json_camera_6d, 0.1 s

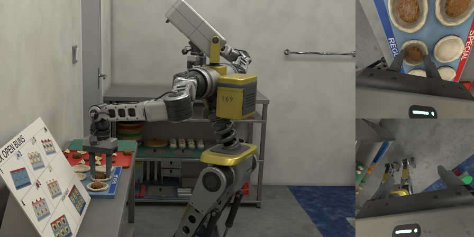R 90 -191 2280, -3 98 21, 52 -17 84, 110. L -268 184 1610, -2 98 21, -95 -9 31, 49. Camera 1429, 3 -98 -21
{"right": {"position": [0.090, -0.191, 2.280], "rotation": [-0.851, -0.133, 0.508, 0.524, -0.165, 0.836], "gripper": 0.110}, "left": {"position": [-0.268, 0.184, 1.610], "rotation": [-0.317, 0.191, -0.929, -0.948, -0.088, 0.306], "gripper": 0.049}}

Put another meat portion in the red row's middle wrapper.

{"right": {"position": [0.090, -0.191, 2.280], "rotation": [-0.851, -0.133, 0.508, 0.524, -0.165, 0.836], "gripper": 0.110}, "left": {"position": [-0.274, 0.161, 1.619], "rotation": [-0.317, 0.191, -0.929, -0.948, -0.089, 0.305], "gripper": 0.049}}
